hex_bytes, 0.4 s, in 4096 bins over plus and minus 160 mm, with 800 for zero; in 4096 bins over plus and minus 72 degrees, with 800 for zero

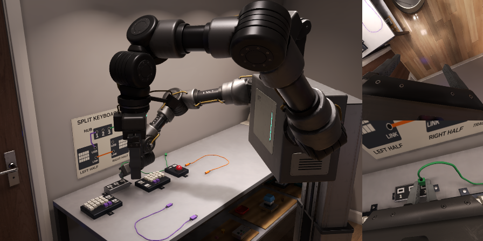R -282 750 1496, -56 64 53, 68 0 73, 16. L -100 321 705, 0 100 0, 8 0 -100, 110. Base. Camera 816, 0 30 95, 100 0 0

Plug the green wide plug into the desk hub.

78780686D80880780BFF6800800800800800800000800800800
